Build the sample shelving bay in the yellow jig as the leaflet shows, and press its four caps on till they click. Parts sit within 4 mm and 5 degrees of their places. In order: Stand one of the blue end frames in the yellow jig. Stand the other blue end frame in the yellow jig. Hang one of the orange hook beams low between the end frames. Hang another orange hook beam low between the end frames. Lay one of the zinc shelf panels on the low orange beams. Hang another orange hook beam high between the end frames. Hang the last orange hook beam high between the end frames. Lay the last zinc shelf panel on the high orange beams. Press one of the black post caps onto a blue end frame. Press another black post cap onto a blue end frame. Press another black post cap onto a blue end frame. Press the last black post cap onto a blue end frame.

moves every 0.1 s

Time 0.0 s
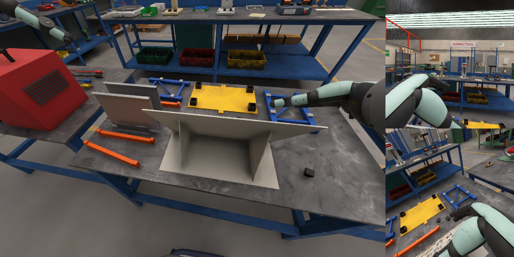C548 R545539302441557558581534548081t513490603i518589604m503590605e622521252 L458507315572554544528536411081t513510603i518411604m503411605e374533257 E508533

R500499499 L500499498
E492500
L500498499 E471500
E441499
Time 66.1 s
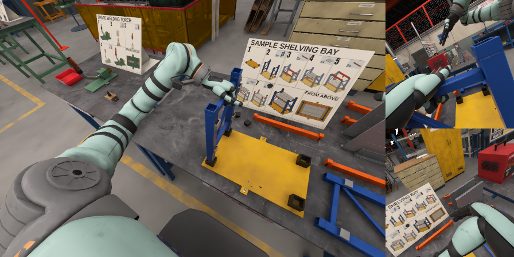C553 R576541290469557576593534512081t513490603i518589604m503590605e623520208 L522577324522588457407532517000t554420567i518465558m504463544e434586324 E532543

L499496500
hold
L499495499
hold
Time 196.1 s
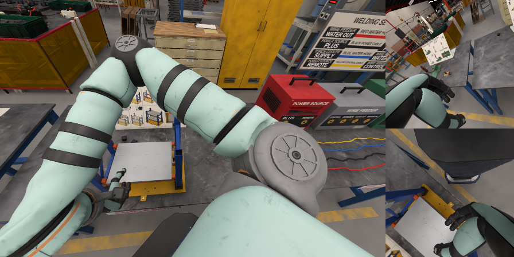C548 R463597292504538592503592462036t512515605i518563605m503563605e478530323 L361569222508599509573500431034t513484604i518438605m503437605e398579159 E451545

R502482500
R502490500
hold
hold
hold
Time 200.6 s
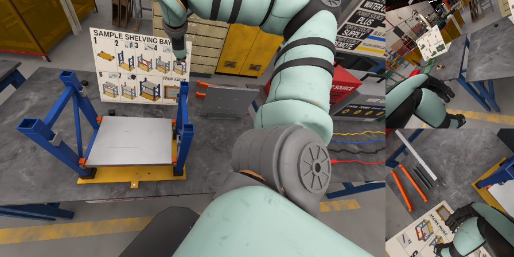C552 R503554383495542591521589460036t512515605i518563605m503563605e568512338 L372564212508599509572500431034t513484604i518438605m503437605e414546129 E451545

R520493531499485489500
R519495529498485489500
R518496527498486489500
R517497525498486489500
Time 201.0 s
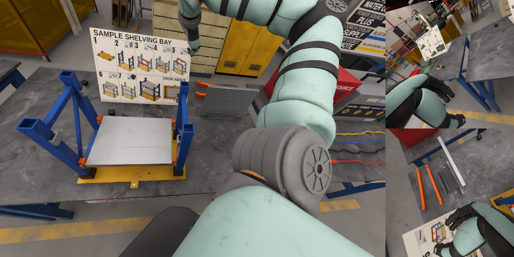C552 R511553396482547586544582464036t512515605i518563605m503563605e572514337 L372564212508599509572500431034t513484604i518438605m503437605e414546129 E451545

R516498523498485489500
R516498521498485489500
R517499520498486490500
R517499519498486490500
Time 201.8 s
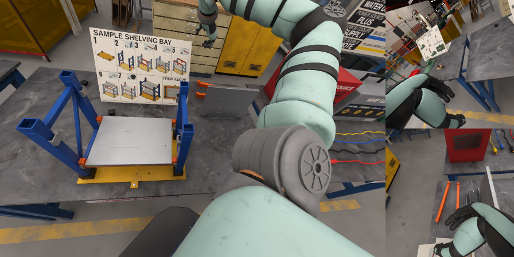C552 R523554412465561571577562484036t512515605i518563605m503563605e574516337 L372564212508599509572500431034t513484604i518438605m503437605e414546129 E451545

hold
hold
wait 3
R500498498
hold
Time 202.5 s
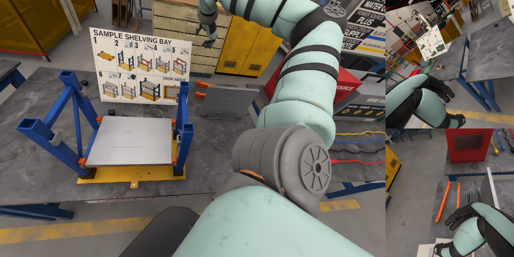C552 R523554412465561571577562485036t512515605i518563605m503563605e574516337 L372564212508599509572500431034t513484604i518438605m503437605e414546129 E451545

hold
hold
R507500506499494496500
R513501513498488491500
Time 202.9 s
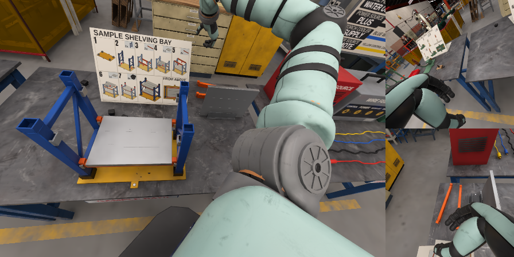C552 R524554413464563569579559487036t512515605i518563605m503563605e574516337 L372564212508599509572500431034t513484604i518438605m503437605e414546129 E451545

R515502515497486489500
R515503514498485489500
R515504513498485490500
R515505512498486490500
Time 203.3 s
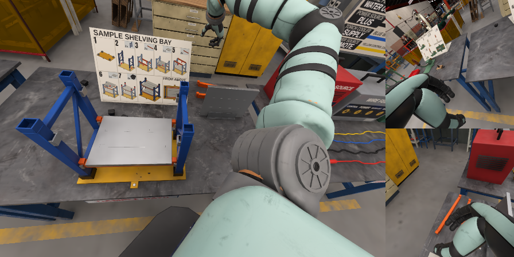C552 R530556420461572558589545504036t512515605i518563605m503563605e574517337 L372564212508599509572500431034t513484604i518438605m503437605e414546129 E451545

R514505511498486489500
R514505511498486489500
R514506511498486490500
R514507510498486490500
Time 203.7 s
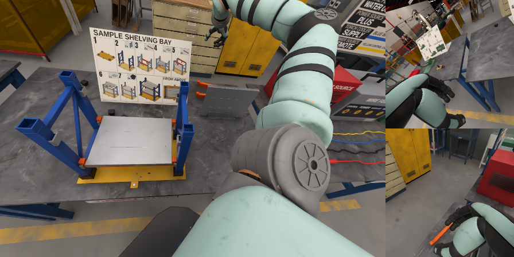C552 R537561425462581544592529525036t512515605i518563605m503563605e574518338 L372564212508599509572500431034t513484604i518438605m503437605e414546129 E451545

R514507509498486489500
R513508508498486489500
R513509508498486490500
R513509508498485490500
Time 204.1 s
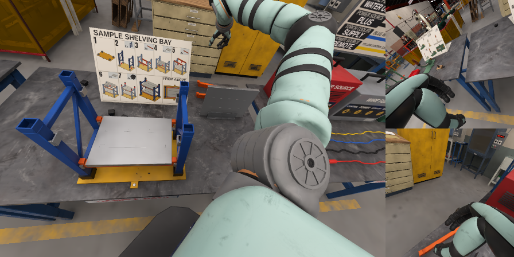C552 R542565429467589533588516545036t512515605i518563605m503563605e573519338 L372564212508599509572500431034t513484604i518438605m503437605e414546129 E451545

R513510507497485489500
R513511506497486489500
R512512506498486490500
R512513506498486490500
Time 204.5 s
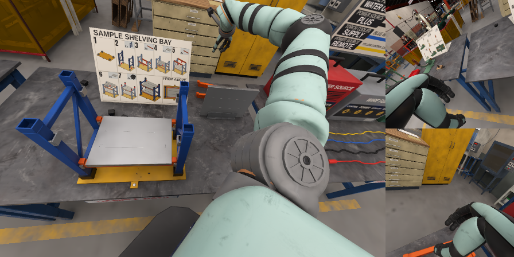C552 R548572432476595522577504563036t512515605i518563605m503563605e572521339 L372564212508599509572500431034t513484604i518438605m503437605e414546129 E451545

R513514505498486489500
R512515505498486490500
R512517505498486490500
R512518504498486489500
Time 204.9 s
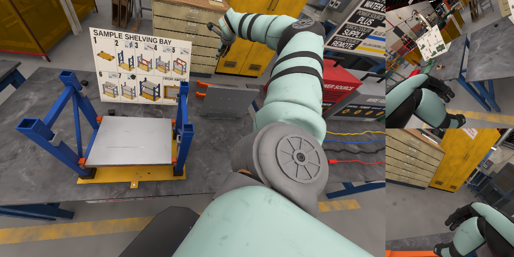C552 R554580434488598515562496578036t512515605i518563605m503563605e571523340 L372564212508599509572500431034t513484604i518438605m503437605e414546129 E451545

R511519503498485489500
R512521503498485490500
R512524502497486490500
R511526502497486490500
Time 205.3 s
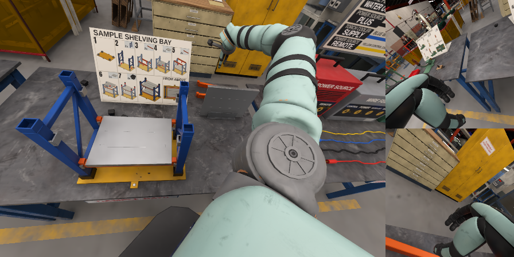C552 R559591436502600509541491591036t512515605i518563605m503563605e570526342 L372563212508599509572500431034t513484604i518438605m503437605e414546129 E451545

R510529502498486490500
R510533502498486490500
R509536501498487490500
R508535501498488491500
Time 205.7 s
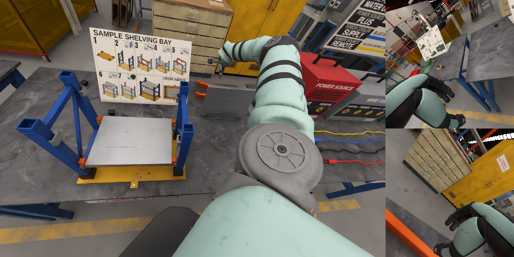C552 R564606437516599507520490597036t512515605i518563605m503563605e567533345 L372563212508599509572500431034t513484604i518438605m503437605e414546129 E451545

R506527500499491494500
R504518499499495496500
R502508499500498498500
hold
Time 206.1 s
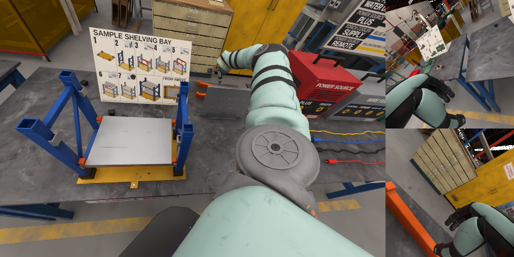C552 R565614437520598507513490599036t512515605i518563605m503563605e564538346 L372563212508599509572500431034t513484604i518438605m503437605e414546129 E451545

hold
hold
hold
R501503499
R502508498
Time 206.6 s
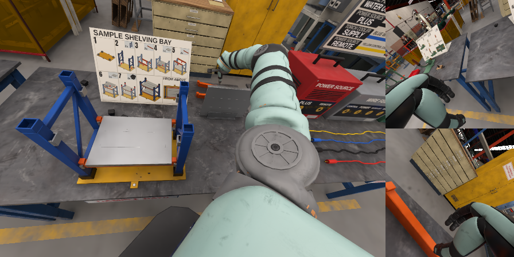C552 R565615437520598507513490599036t512515605i518563605m503563605e564539346 L372564212508599509572500431034t513484604i518438605m503437605e414546129 E451545

R503515498499499500500
R504520499
R503521499
R503519499
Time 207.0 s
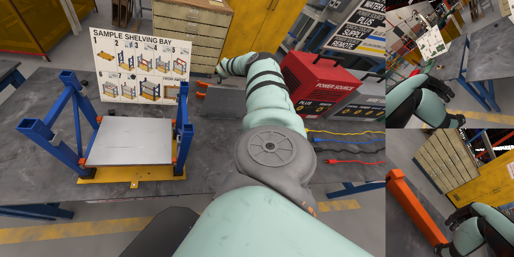C552 R566622437520598506512491599036t512515605i518563605m503563605e562545347 L372564212508599509572500431034t513484604i518438605m503437605e414546129 E451545

R502513500
R501508499
R501503499
hold
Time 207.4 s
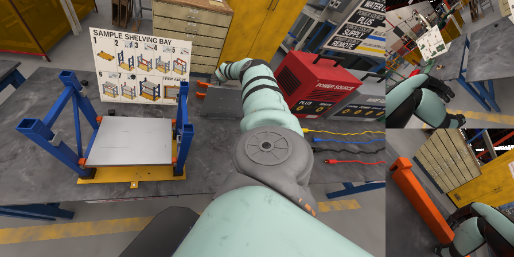C552 R567628437520598506512491599036t512515605i518563605m503563605e561550347 L372563212508599509572500431034t513484604i518438605m503437605e414546129 E451545

hold
Rt500504500i500498500m500497500
Rt500507500i500495500m500495500
hold
Rt500505500i500495500m500495500
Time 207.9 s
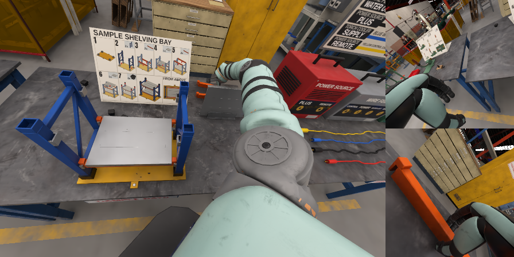C552 R567628437520598506512491599028t512519605i518560605m503560605e561550348 L372564212508599509572500431034t513484604i518438605m503437605e414546129 E451545

Rt500505500i500495500m500495500
Rt500505500i500495500m500495500
Rt500505500i500495500m500495500
Rt500505500i500495500m500495500
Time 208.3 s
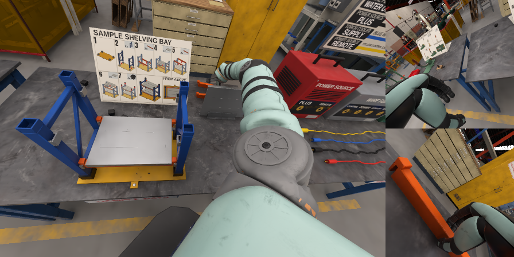C552 R567628437520598506512491599017t512525605i518554605m503554605e561550348 L372564212508599509572500431034t513484604i518438605m503437605e414546129 E451545

Rt500500499i500495500m500495500
Rt500502499i500498500m500499500
Rt501507498i500498499m500499499
Rt501513497i499496498m500498498
Rt502515495i499494497m501496498
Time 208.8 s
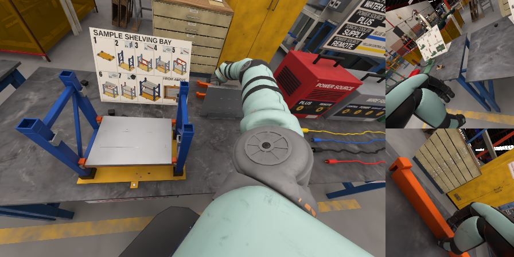C552 R567628437520598506512491599013t513527605i518551605m503552605e561550348 L372564212508599509572500431034t513484604i518438605m503437605e414546129 E451545

Rt501514496i499493497
Rt501512496
Rm500495498
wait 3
R500497498
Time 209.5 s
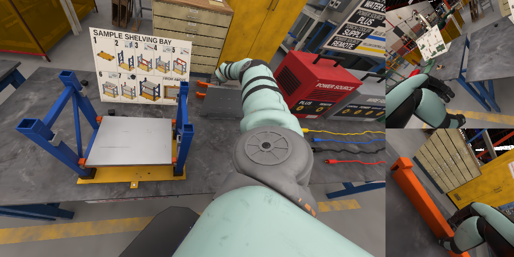C552 R567628437520598506512491599012t513528604i517552605m504552605e561550347 L372563212508599509572500431034t513484604i518438605m503437605e414546129 E451545

hold
hold
R500492499
R500486499
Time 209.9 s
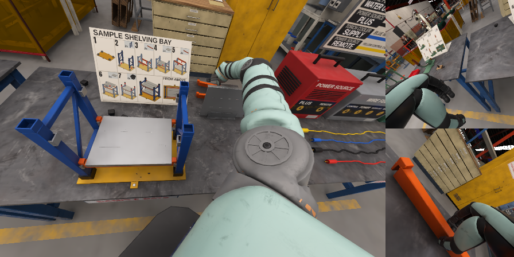C552 R567627437520598506512491599012t513528604i517552605m504552605e561549347 L372563212508599509572500431034t513484604i518438605m503437605e414546128 E451545

R501481498500501500500
R501479498
R500482498
R500487498
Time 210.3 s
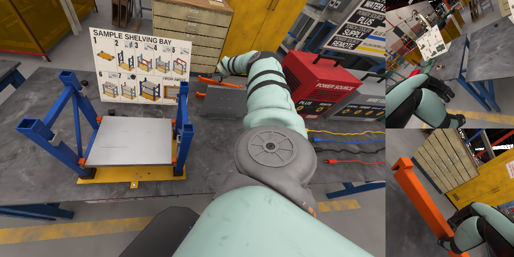C552 R567620437520598506513491599012t513528604i517552605m504552605e563544347 L372563212508599509572500431034t513484604i518438605m503437605e414546129 E451545

R500492499
hold
hold
R500497498501500500500
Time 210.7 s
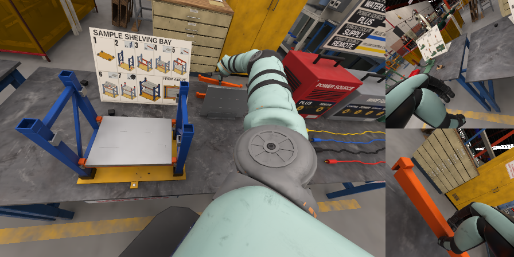C552 R567619437520598506513491599012t513528604i517552605m504552605e563543347 L372563212508599509572500431034t513484604i518438605m503437605e414546128 E451545

R500497498
hold
R500496498
R502488496
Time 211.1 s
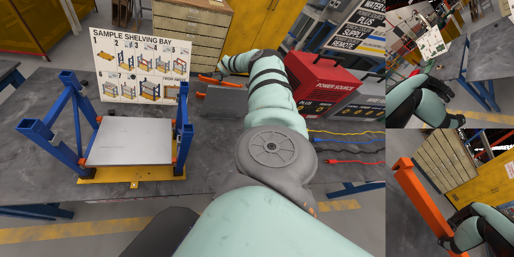C552 R567618437520598507513491599012t513528604i517552605m504552605e564542346 L372563212508599509572500431034t513484604i518438605m503437605e414546128 E451545

R503478491
R504467482499499500500
R503459475499498500500
R498456469499497500500
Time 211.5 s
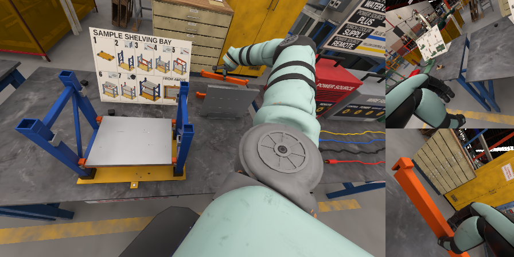C552 R568606431521598507511491599012t513528604i517552605m504552605e574530341 L372563212508599509572500431034t513484604i518438605m503437605e414546128 E451545

R491458466499497501500
R485462465499497501500
R480465464499496500500
R476468464499496500500
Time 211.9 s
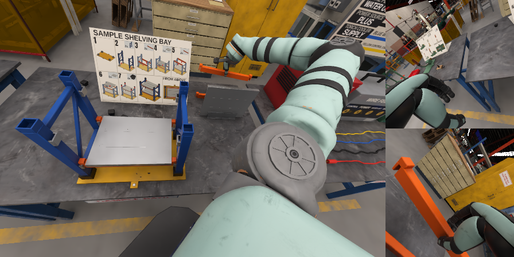C552 R560588414520598508505491599012t513528604i517552605m504552605e590525329 L372564212508599509572500431034t513484604i518438605m503437605e413546129 E451545

R472470465498497500500
R469472465498497500500t499512496i501493498
R467475465499496500500
R465478466499496500500
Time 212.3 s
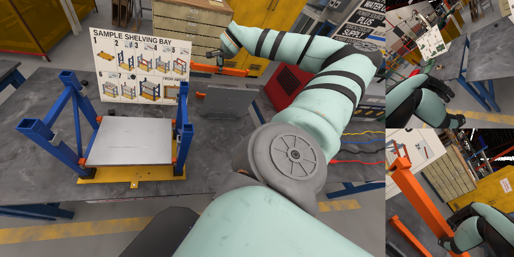C552 R548579401519598508501491600012t512528604i518551605m504552605e595524324 L372564212508599509572500431034t513484604i518438605m503437605e413546129 E451545

R463480467499497500500
R461482468499497500500
R460483468498497500500
R459485469498497500500
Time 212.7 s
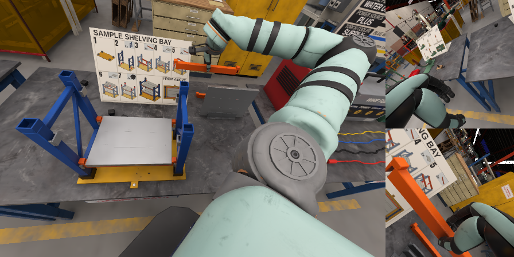C552 R529570386519598508495492600012t512528604i519551605m504552605e592523327 L372564212508599509572500431034t513484604i518438605m503437605e413546129 E451545

R458486469499497500500t501512497
R458487470499497500500
R458488470499497500500
R457490471499497500500e465491518
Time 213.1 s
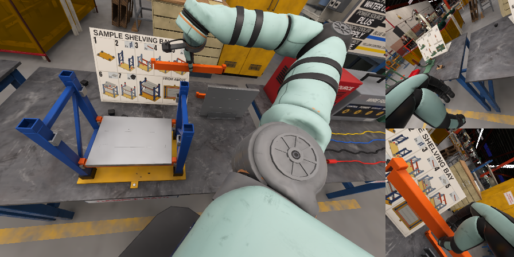C552 R513566375519598509491493599012t512527605i519551605m504552605e581521335 L372564212508599509572500431034t513484604i518438605m503437605e414546129 E451545

R456491472500497500500e461489517
R456491472500497500500e458488515
R456493472499497501500e456489512
R457494472499497501500t502512496
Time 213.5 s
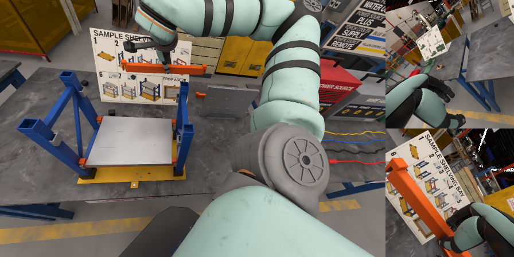C552 R490563362518598509487493599012t512527605i519551605m504552605e563516341 L372564212508599509572500431034t513484604i518438605m503437605e414546129 E451545

R458495473500497500500
R460496475500497500500 L501498499
R464498477500497501500
R475499481
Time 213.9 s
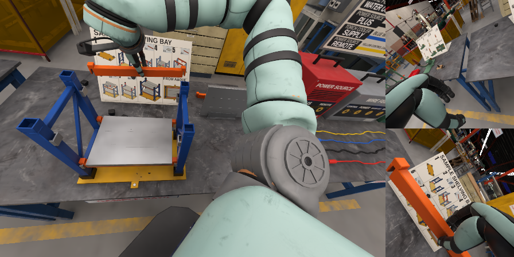C552 R473563351518598510483493598012t513527605i519551605m504552605e544512343 L372564212508599509572500431034t513484604i518438605m503437605e414546129 E451545

R486500487500498501500
R495499494
R500499498
hold
